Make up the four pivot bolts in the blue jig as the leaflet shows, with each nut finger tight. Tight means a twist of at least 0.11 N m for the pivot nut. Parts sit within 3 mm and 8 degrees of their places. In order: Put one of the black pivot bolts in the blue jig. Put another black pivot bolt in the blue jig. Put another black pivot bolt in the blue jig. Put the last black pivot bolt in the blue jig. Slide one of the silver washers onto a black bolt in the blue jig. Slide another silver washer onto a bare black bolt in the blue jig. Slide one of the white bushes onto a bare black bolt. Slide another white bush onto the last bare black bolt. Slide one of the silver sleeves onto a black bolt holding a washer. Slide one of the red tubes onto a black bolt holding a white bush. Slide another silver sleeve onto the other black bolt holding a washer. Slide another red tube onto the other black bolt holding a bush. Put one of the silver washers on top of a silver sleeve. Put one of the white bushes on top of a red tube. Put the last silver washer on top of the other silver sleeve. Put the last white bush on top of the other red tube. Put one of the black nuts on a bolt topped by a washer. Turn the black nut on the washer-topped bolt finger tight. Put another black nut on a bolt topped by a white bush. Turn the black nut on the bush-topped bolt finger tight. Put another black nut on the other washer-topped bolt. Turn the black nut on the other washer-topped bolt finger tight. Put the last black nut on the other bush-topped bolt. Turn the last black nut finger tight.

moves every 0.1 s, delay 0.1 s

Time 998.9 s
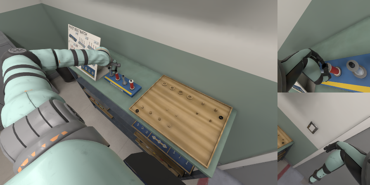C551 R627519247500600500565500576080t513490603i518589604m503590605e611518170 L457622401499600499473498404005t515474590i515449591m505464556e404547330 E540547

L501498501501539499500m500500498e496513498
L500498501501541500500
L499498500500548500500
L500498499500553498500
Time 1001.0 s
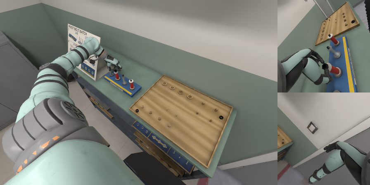C551 R627518247500600500565500576080t513490603i518589604m503590605e611518169 L457622401500600500400500505013t514479591i514444592m505463557e415569336 E540547

L499498499500471500500m500500505
L498499499500456500500
L498498498500452500500
L499498498501453500500
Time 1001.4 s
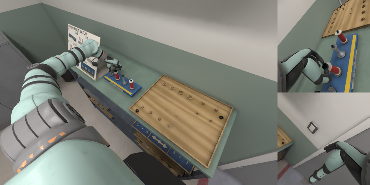C551 R627518247500600500565500576080t513490603i518589604m503590605e611518169 L456622402499600499410498457013t514479591i514443592m505463562e404560329 E540547

L501498499501458499500
L501498498500462499500
L500499498500462500500
L499498498501461500500
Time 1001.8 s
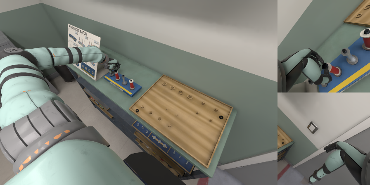C551 R627518247500600500565500576080t513490603i518589604m503590605e611518170 L456622401499600498453498412013t514479591i514443592m505463562e404547329 E540547

L499497499501458500500
L499497500501454500500
L499498500501451500500
L499498499501451500500
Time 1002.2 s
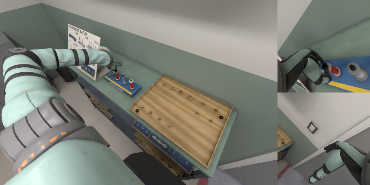C551 R627518247500600500565500576080t513490603i518589604m503590605e611518170 L456622401501600499518499402013t514479591i514443592m505463562e408555333 E540547

L500498498500461501500
L501498498500480502500
L500499498
hold
